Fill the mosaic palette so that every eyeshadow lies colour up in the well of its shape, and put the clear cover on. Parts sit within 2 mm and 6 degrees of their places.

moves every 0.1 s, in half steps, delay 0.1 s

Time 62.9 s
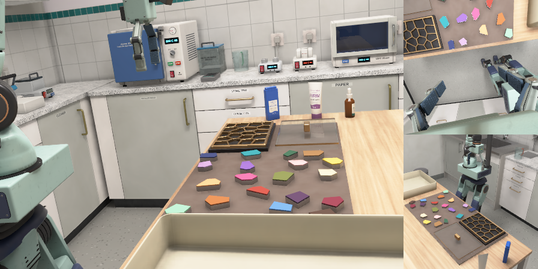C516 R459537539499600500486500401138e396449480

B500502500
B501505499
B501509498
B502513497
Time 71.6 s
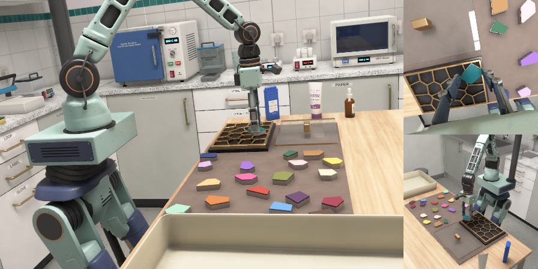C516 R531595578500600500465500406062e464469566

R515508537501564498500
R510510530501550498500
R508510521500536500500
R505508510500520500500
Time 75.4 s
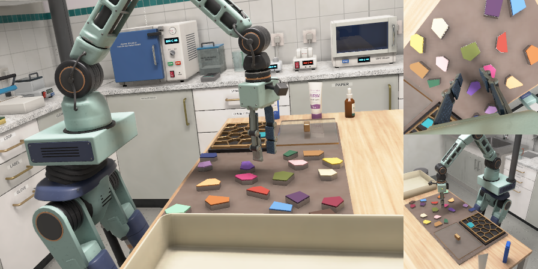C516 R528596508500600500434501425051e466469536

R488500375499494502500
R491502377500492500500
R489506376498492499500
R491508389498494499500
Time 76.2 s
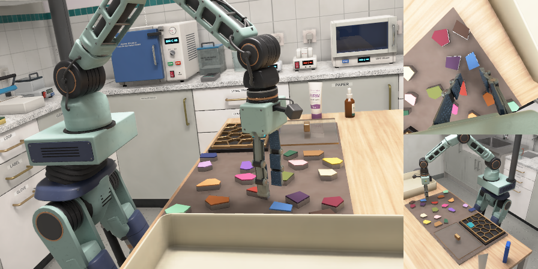C516 R524599464500600501440501420051e468481513

R499504486
hold
hold
R500502500
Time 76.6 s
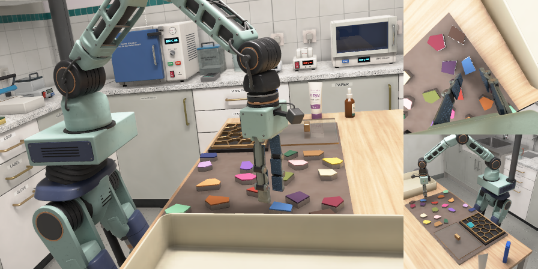C516 R524600462501600500440500420051e468481512

hold
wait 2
R506504499500498500500
R511508497
R508516498
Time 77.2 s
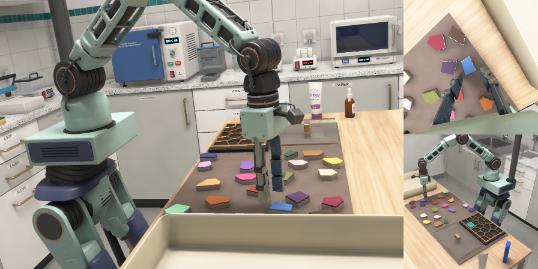C516 R524600462500600500441500419051e469483511

R503522499
R500522500
R500518500
R500512500
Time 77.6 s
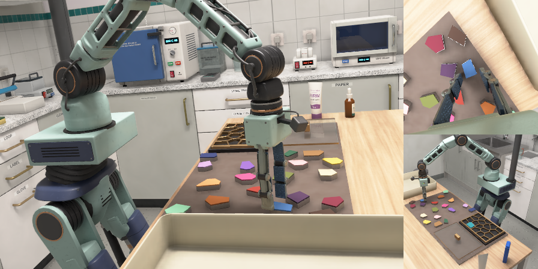C516 R525605462500600500441500419051e471485510

R500508500500500500481
hold
R501498498
hold
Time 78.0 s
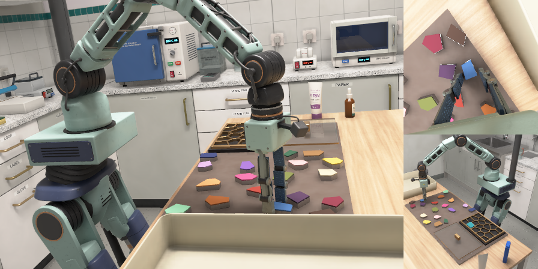C516 R525606462500600500441500419036e471485510

hold
hold
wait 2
R499482502
R500462504
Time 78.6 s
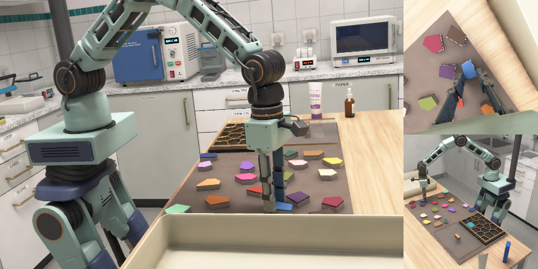C516 R525606462500600500441500419035e470485510

R501452514500494500500
R502458532499484502500
R504470559499472502500
R505480583502462501500
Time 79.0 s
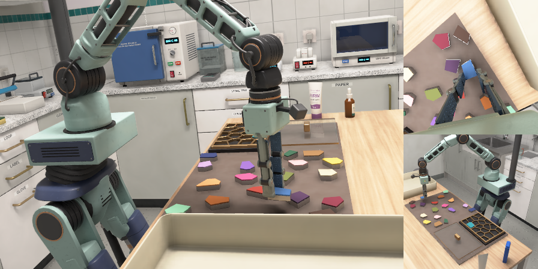C516 R525596466500600499448500415035e467478515

R504490604502452501500
R506496616500444500500
R505498621499442502500
R506498624501442503500
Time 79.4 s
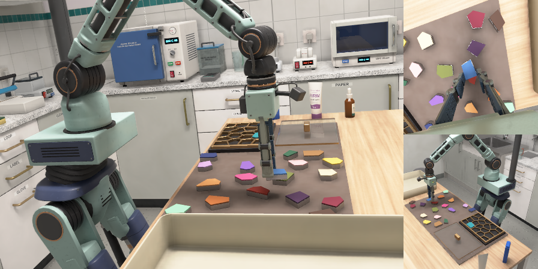C516 R527594489501600500482500402035e464471525

R506500624502442501500
R505500621502442501500
R505500621502444501500
R506502624502442501500
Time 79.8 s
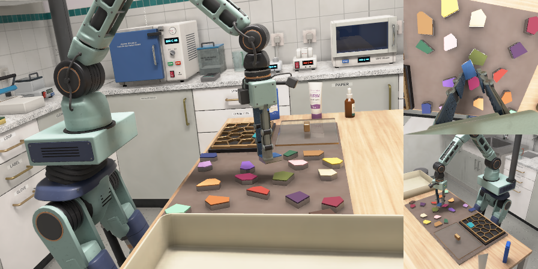C516 R528594516500600500526500403035e462467533

R507502622500442500500
R507500622500442500500
R505500621500444500500
R505504618502446501500
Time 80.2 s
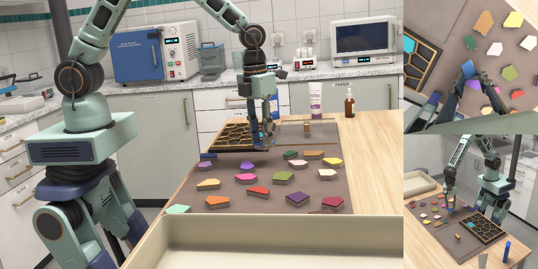C516 R529594542500600499564499424035e463466541

R505508606503450499500
R505510595501454498500
R504510573500466500500
R504510551502476501500
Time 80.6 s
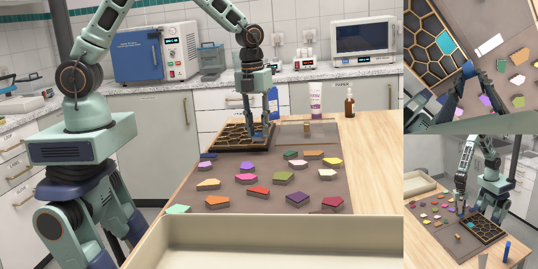C516 R530596564500600499587500451035e466469547

R503508530503486499500
R499506513501494498500
hold
hold
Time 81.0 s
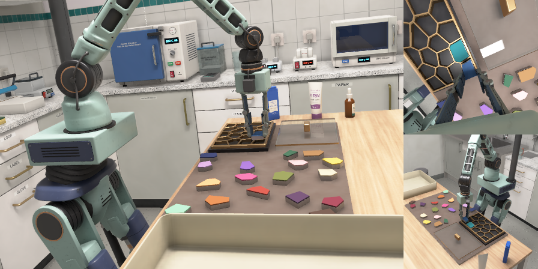C516 R530598570500600500592500460035e467470548

hold
R501510498
R499520497
R499522497500498500500
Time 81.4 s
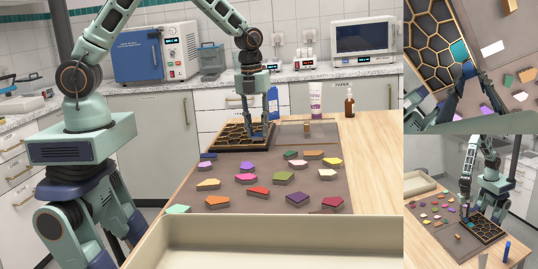C516 R530600570500600500592500460035e468471548

R500518500
R500512500e506506509
R500508500500500500510
R500500500500500500507
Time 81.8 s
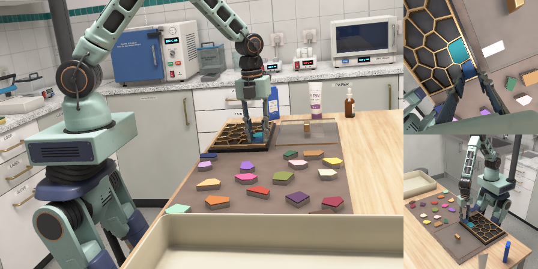C516 R530603570500600500592500461035e470472549

hold
hold
hold
hold
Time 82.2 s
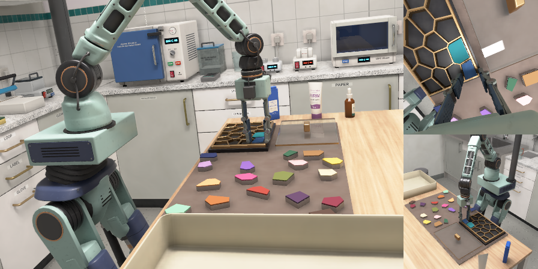C516 R530603570500600500592500461042e470472549

hold
hold
R500488500
R499478497
R501474487
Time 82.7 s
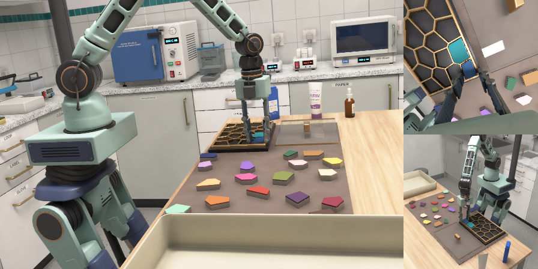C516 R530601570500600500592500461042e468470549

R504478470500500500525
R509484444500498500500
R507490420499496502500
R510494400499494502500
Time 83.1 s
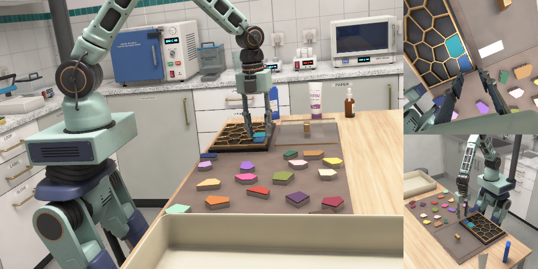C516 R531597561500600500592500462054e466469543

R512496390500492500500
R512500385500494500500
R512500385500494500500
R513502384498494499500
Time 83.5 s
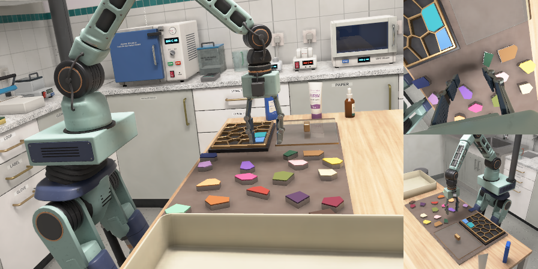C516 R534596537500600500594500466067e466470532

R513504384498494499500
R512510397499494502500
R511512410499494502500
R507514431498496499500
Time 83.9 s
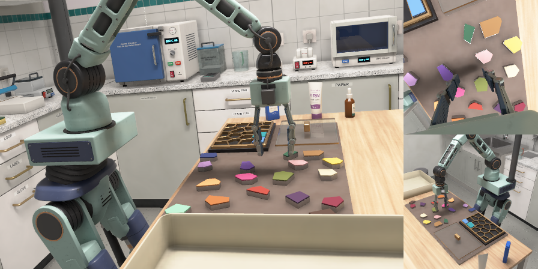C516 R536597514499600500596501471067e467475521

R504512451
R503510472
R502506485
hold
